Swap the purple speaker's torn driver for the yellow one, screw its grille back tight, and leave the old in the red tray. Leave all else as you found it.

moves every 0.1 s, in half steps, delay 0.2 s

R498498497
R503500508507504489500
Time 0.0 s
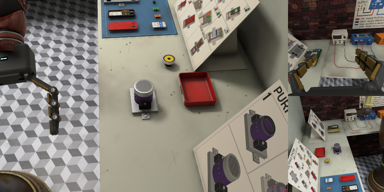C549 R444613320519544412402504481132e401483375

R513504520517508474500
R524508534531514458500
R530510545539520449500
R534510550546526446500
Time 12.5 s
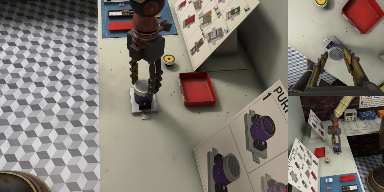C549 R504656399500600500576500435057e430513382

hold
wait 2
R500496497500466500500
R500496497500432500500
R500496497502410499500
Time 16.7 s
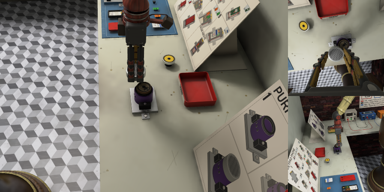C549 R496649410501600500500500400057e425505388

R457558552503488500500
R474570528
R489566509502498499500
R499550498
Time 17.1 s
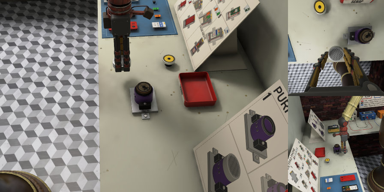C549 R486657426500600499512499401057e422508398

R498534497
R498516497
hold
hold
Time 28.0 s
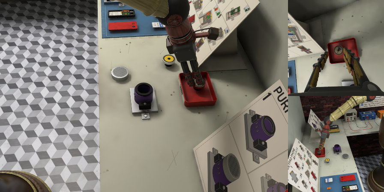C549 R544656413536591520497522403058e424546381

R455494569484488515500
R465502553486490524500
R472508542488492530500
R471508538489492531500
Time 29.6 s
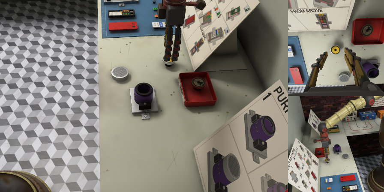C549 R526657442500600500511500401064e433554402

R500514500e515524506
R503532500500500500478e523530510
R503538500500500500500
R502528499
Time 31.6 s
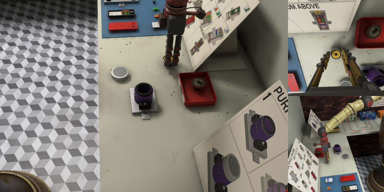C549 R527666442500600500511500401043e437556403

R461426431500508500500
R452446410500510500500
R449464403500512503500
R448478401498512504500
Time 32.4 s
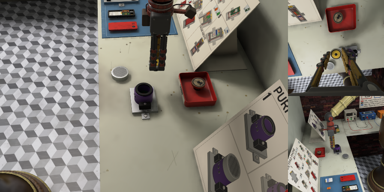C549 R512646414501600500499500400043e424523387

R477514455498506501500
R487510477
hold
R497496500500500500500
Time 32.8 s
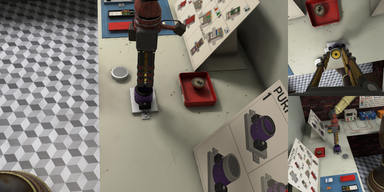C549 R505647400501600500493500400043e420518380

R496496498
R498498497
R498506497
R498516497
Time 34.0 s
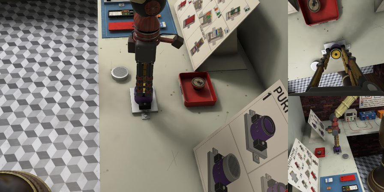C549 R505656399500600500493500400043e422523380

hold
Re518492504
hold
R498496497
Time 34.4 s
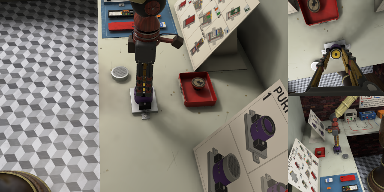C549 R505656399500600500492500400044e423523380

hold
hold
hold
hold
hold
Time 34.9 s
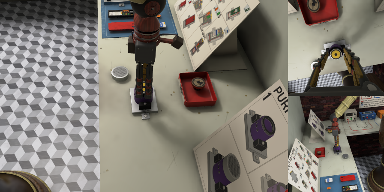C549 R505656399500600500492500400058e423522381

hold
R499496498
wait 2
R490466510500498500500
R480442526500496500520
R460454552502490499500
R440486575500484500500
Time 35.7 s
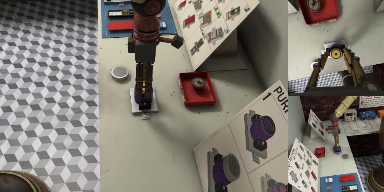C549 R505656399500600500493500400058e422520381

R431504587498480501500
R437508588500480500500
R446524573501484502500
R457542552501488502500
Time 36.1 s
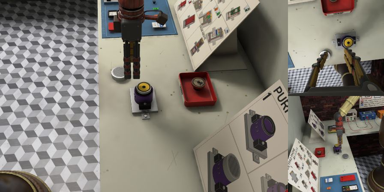C549 R493649415501600500503500400065e415514388

R475550527
R489548509503498500500
R497528500
hold
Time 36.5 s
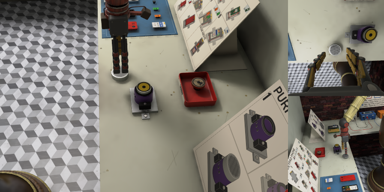C549 R485657427500600499512499401078e414518395

hold
hold
hold
hold
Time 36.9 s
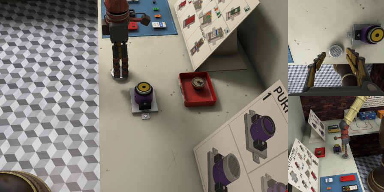C549 R485662427500600500513500401078e415520395

R497516500
R497534500500500500460
R494540499500500500460
R499528498500500500460
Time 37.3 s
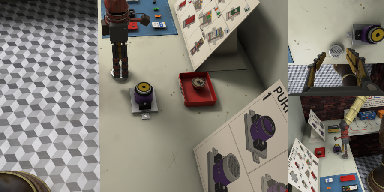C549 R485663427500600500513500401078e415521395

R498512497
hold
hold
hold
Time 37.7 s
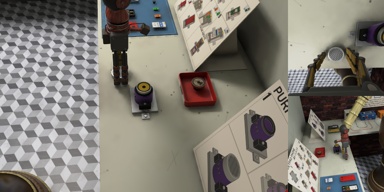C549 R484671427499600500513500401078e417526397

hold
R497498500502500499460
R497496500502500499460
R498496497500500500460
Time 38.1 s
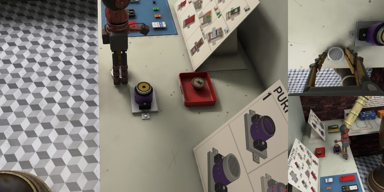C549 R484670427500600500513500401071e417526396

R498496497500500500490
R499496498500500500490
R499496498500500500490
hold
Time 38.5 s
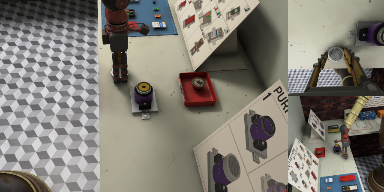C549 R484671427500600500513500401057e417526396

hold
hold
hold
R497464500
R498434497
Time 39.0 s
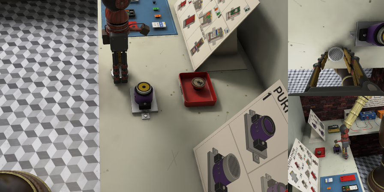C549 R484671427500600500513500401057e417526396

R506412488499502498500
R513414475498504501500
R533430454501510502500
R546458433501514502500
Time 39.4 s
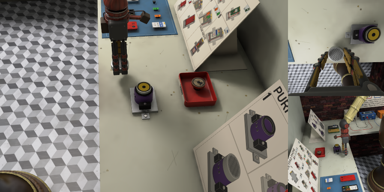C549 R485660426501600500512500401057e414518395

R552482421498516501500
R554492420497516500500
R547494427499514498500
R540494438500512497500
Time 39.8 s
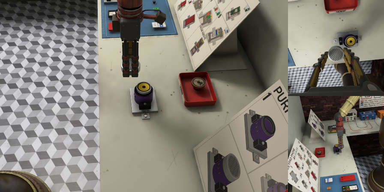C549 R495650412499600500502500400057e417514387

R527506453499510498500
R515516470499506498500
R507512487
hold
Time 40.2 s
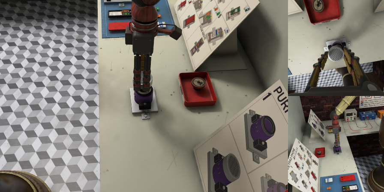C549 R503651400500600500493500400057e422516381

R498496497500502500500
hold
hold
R499506498
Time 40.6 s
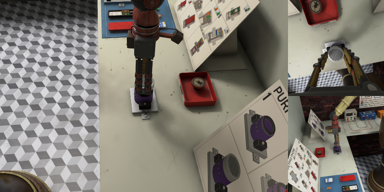C549 R504652399500600500492500400057e423518381

R497514500
R497518500
R497514500
R498506497
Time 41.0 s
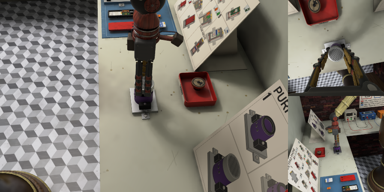C549 R504654399500600500492500400057e424519381

R499500498
hold
hold
R499500498500526500500
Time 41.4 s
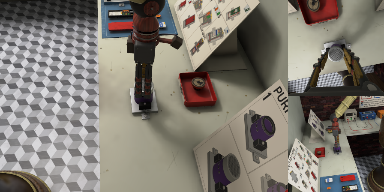C549 R504656399500600500492500400057e424520381

R499500498500558500500
R500500497500584500500
R500500497500600500500e504514502
R499500498499608498500
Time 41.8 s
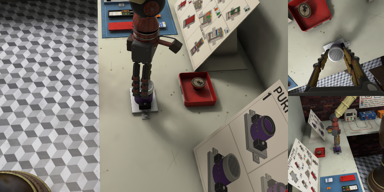C549 R504656399500600500465500407057e425520381

R499500498500608500500
R499500498500608500500
R499500498500610500500
R499500498500610500500
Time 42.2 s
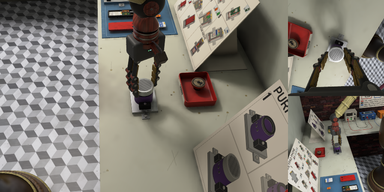C549 R504657399500600500409500459057e424521381

R498500497500610500500
R498500497500610500500
R499500498500610500500
R499500498500610500500
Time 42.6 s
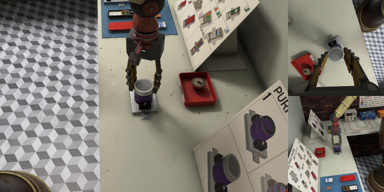C549 R504657399501600500408500539057e425520381

R499500498500608500500
R499500498500608500500
R499500498500610500500
R499500498500610500500
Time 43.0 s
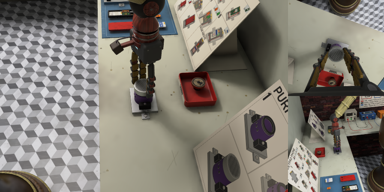C549 R504657399501600500464500593057e425520381

R499500498500610500500
R499500498500610500500
R499500498500610500500
R499500498500608500500
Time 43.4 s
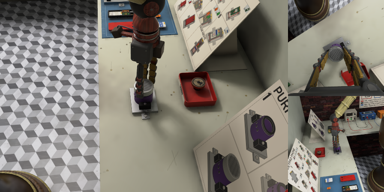C549 R504657399500600500534500594057e426520381

R499500498500608500500
R499500498500610500500
R499500498500610500500
R499500498500610500500
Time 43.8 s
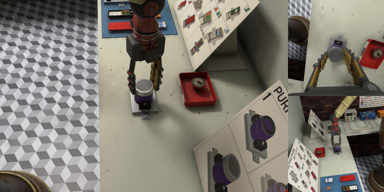C549 R504657399500600500595500531057e426519381

R499500498500610500500
R499500498500610500500
R499500498500604500510
R499498498500580500508
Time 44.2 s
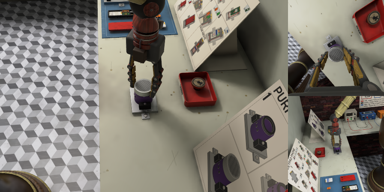C549 R504657399500600500588500452057e426519381

R499498498500554500512
R499498498500528500500
hold
hold
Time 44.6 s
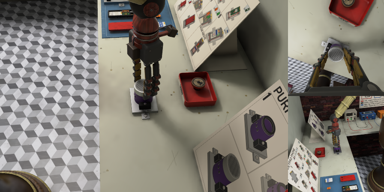C549 R504657399500600500554500416057e426519381

hold
hold
R496494498500494500500
R499496498500466500500
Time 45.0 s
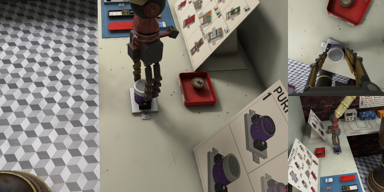C549 R505657399500600500550500414069e426519381

R499496498500436500500
R499498498500414500500
R498496497502404499500
R496496498502400499500
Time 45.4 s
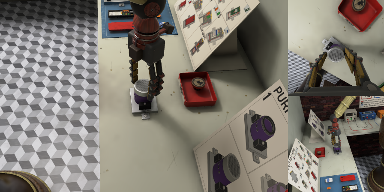C549 R505657399500600500575500434069e427519381

R496496498500398500500
R499496498500398500500
R499496498500400500500
R499496498500400500500
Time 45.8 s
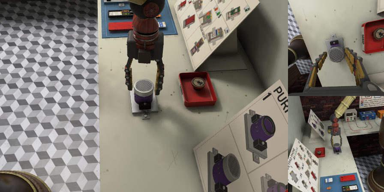C549 R504657399500600500600500494069e427518381

R498496497500398500500
R498496497500398500500
R496496498500400500500
R497496500500400500500
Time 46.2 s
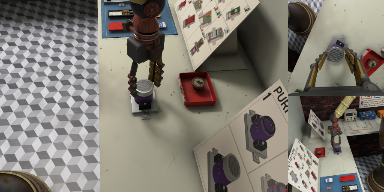C549 R505657399500600500576500565069e427518382

R499496498500398500500
R499498498501398502500
R498498497501400502500
R498496497502400499500
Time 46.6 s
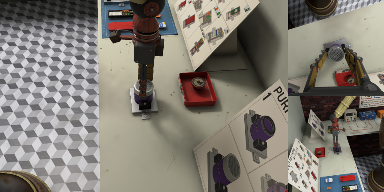C549 R504657399500600500510500599069e427517382

R496494498502398499500
R496494498500398500500
R499496498500398500500
R499498498500400500500
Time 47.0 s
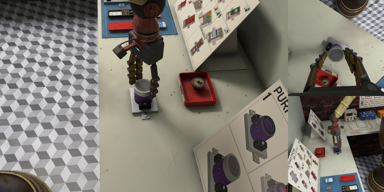C549 R504657399500600500432500573069e427517381

R499496498502404499460
R499496498502424499460
R499496498502450499460
R496496498500476500500
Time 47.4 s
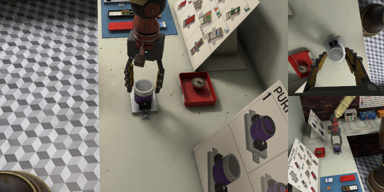C549 R504657399500600500401500516069e428517382

hold
R499496498499500498460
R499496498500500500460
R499496498500500500490
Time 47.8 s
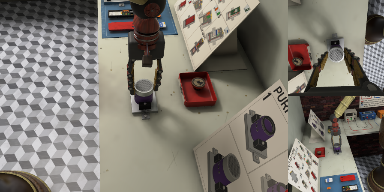C549 R504657399500600500400500493058e428517382

R499496498502500499490
R499496498500500500490
Re476544496
Re476542496
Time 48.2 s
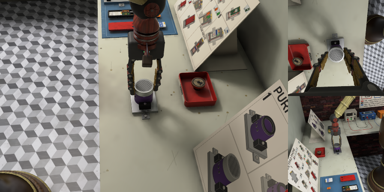C549 R504657399500600500400500493057e428517382

Re476542496
Re476542496
Re476542496
Re476542496
Re476542496
Re476542496
Re476542496
Re476542496
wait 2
R499496498502534499500
R499496498500568500500
R499496498499590498500
